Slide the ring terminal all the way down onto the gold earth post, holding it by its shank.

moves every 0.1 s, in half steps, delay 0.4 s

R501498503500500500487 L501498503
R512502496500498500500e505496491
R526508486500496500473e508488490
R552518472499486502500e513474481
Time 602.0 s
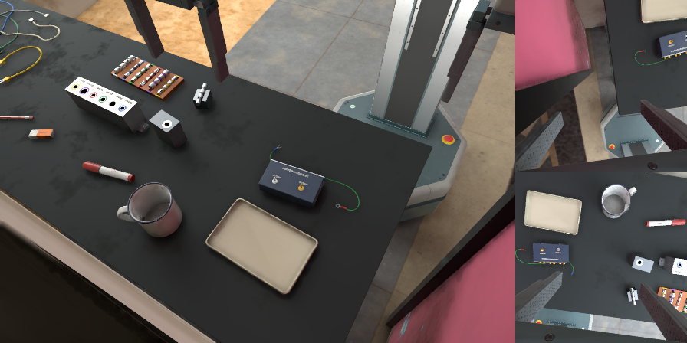C557 R460598370500600500415500553128e449565447 L572601335500600500415500553128e648569326

R577530457497472501460e520466469
R596542445497456501500e527458459
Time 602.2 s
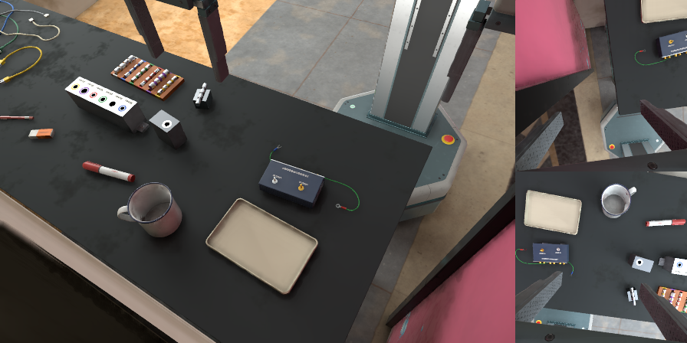C557 R460598370500600500415500553128e449565447 L572601335500600500415500553128e648569326

R609554439496440501476e536468447
R611560438496430501500
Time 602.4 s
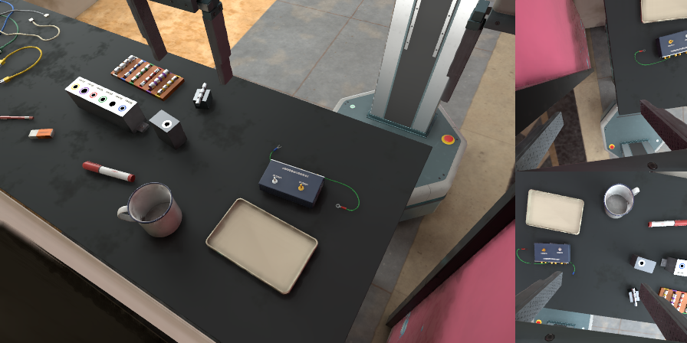C557 R462599369500600500415500552128e449565447 L572601335500600500415500553128e648570326

R608564441494424500486
R603564443494422500500
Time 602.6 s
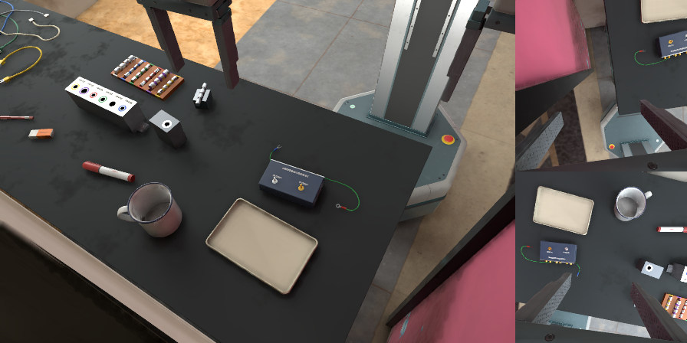C557 R469601365499600500410500545088e450562445 L572601335500600500415500553128e648569326

R599566448494422498487
R597568450494422498500
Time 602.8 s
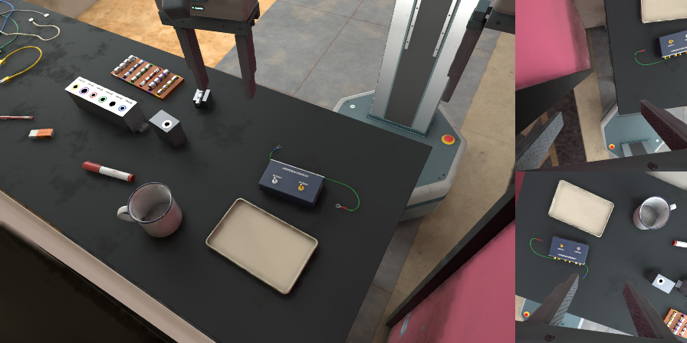C557 R478606360499600499404499528075e453558441 L572601335500600500415500553128e648569326

R595568453494422498486e542544447
R593572455492422497500e545546446
